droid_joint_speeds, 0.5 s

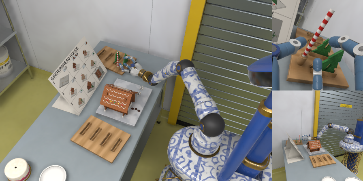R joints 54 75 20 77 144 55 -90, 697 -425 111, 95 -31 0, -31 -95 0, 44, tips 0 -30 147, 26 15 147, -26 15 147. Torso joints 496. Base. Camera 148 787 1313, 23 -63 -74, -93 -38 3

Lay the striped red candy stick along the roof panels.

[-0.06, 0.08, 0.00, -0.22, -0.02, -0.10, 0.06, 0.76, 0.000, 0.011, 0.000, -0.010, -0.006, 0.000, 0.010, -0.006, 0.000, 0.000, 0.000, 0.000, 0.000]
